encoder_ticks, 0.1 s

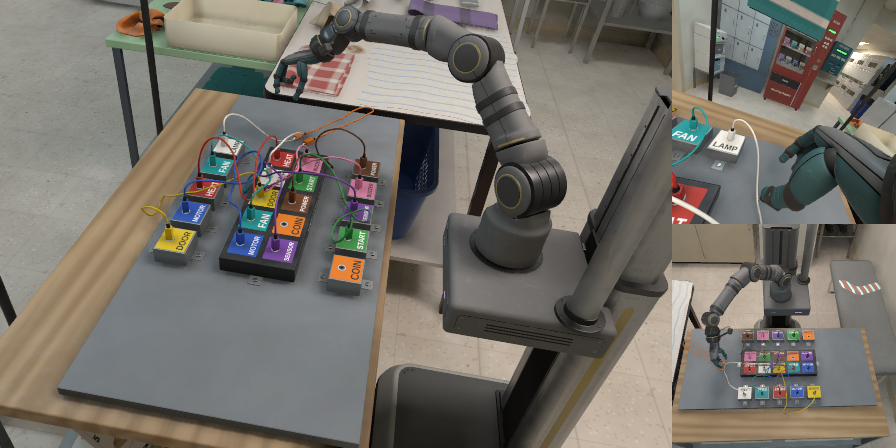R joints 54 45 26 60 15 47 -20, 586 -287 163, 15 35 -93, 94 -35 2, 23, tips 13 15 105, 13 64 106, 5 37 62. Torso joints 524. Base. Camera 345 915 780, 6 -77 -63, -99 -15 9
2661,2559,2348,2730,2222,2584,1825,23,13,15,105,13,64,106,5,37,62,524,0,0,2048

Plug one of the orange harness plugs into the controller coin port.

2825,2634,2434,2786,2379,2550,1755,23,13,14,105,13,64,106,5,37,62,524,0,0,2048
